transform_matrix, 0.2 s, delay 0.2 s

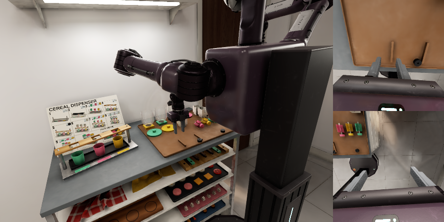R 361 -470 1210, 0 0 -100, 7 -100 0, 110. L 391 94 897, 0 1 -100, -5 -100 -1, 37. Base. Camera -351 521 1355, 84 -40 -36, -46 -88 -8
right matrix: 0.998 0.068 0.001 0.361 0.068 -0.998 0.001 -0.470 0.001 -0.001 -1.000 1.210; gripper: 0.110
left matrix: 0.999 -0.049 0.002 0.391 -0.049 -0.999 0.007 0.094 0.002 -0.007 -1.000 0.897; gripper: 0.037
base: 0.000 0.000 0.000

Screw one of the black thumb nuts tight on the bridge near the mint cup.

left matrix: 0.947 -0.322 0.002 0.360 -0.322 -0.947 0.006 0.009 0.000 -0.007 -1.000 0.870
